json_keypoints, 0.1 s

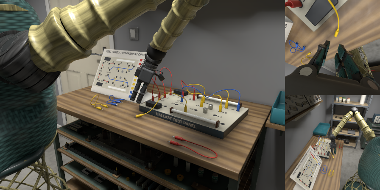R 532 -127 107, -24 31 -92, -78 -63 0, 26. Base. Camera -119 -817 441, 67 67 -33, 70 -71 -2
{"arm": {"points": [561.6, -163.6, 217.4, 550.5, -112.0, 107.1, 514.3, -141.2, 106.9]}, "base": [0.0, 0.0, 0.000]}

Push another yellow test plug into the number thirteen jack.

{"arm": {"points": [567.3, -171.9, 190.0, 552.7, -116.8, 81.8, 516.7, -146.3, 81.7]}, "base": [-0.1, 0.0, -0.001]}
